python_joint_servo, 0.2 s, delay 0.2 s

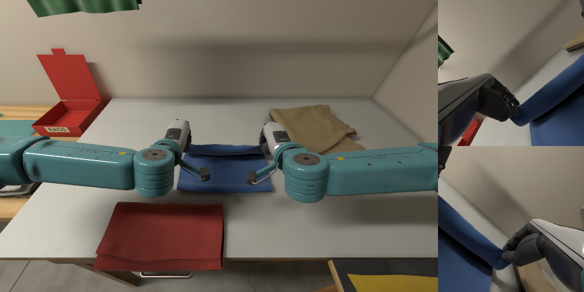R joints 92 42 -101 130 5 -86 98, 546 -133 938, 53 0 -85, 85 0 53, 0, tips 16 38 125, 22 53 126, 8 52 126. L joints 91 35 -100 125 6 -89 98, 554 96 938, 52 -1 -85, -85 0 -52, 0, tips 15 -37 125, 21 -52 126, 5 -50 125. Torso joints 243. Base. Head 0 45. Camera 176 0 1300, 71 0 -71, 0 -100 0
right.servo_j([1.598, 0.737, -1.761, 2.265, 0.084, -1.506, 1.710])
right.gripper.move(0.000)
right.move_thumb(0.016, 0.038, 0.125)
right.move_index(0.022, 0.053, 0.126)
right.move_middle(0.008, 0.052, 0.126)
left.servo_j([1.592, 0.604, -1.738, 2.183, 0.113, -1.551, 1.710])
left.gripper.move(0.000)
left.move_thumb(0.015, -0.037, 0.125)
left.move_index(0.021, -0.052, 0.126)
left.move_middle(0.005, -0.050, 0.125)
torso.move(0.243)
base.move(0.000, 0.000, 0.000)
head.move(0.001, 0.785)

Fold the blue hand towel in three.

right.servo_j([1.489, 0.727, -1.866, 2.353, -0.171, -1.641, 1.778])
right.move_thumb(0.020, 0.074, 0.105)
right.move_index(0.018, 0.028, 0.114)
right.move_middle(0.005, 0.039, 0.119)
left.servo_j([1.496, 0.586, -1.846, 2.272, -0.120, -1.692, 1.781])
left.move_thumb(0.019, -0.073, 0.106)
left.move_index(0.019, -0.027, 0.113)
left.move_middle(0.005, -0.039, 0.119)
head.move(0.001, 0.782)
